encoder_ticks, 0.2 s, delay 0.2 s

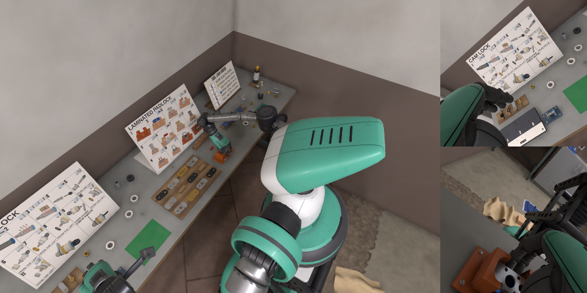R joints 83 28 -97 49 103 -109 -158, 495 -263 35, -4 -1 -100, -100 -1 4, 27, tips 15 25 124, 23 67 126, 6 67 125, -10 42 56, -22 42 51. L joints -1 67 63 114 81 -111 3, 328 498 381, 0 0 -100, -100 0 0, 96, tips 15 12 123, 21 -106 124, 4 -106 125, -13 -107 122, -28 -104 102. Torso joints 253. Base. Camera 11 466 1127, 36 -52 -77, -82 -57 0
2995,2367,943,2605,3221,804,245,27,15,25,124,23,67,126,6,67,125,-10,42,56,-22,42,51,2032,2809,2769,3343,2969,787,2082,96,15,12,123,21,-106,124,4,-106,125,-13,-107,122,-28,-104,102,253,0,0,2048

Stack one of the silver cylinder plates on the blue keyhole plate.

2987,2362,943,2596,3217,809,240,29,15,23,124,24,69,125,6,69,125,-11,43,56,-22,42,51,2033,2809,2769,3343,2969,787,2082,96,15,12,123,21,-106,124,4,-106,125,-13,-107,122,-28,-104,102,253,0,0,2048
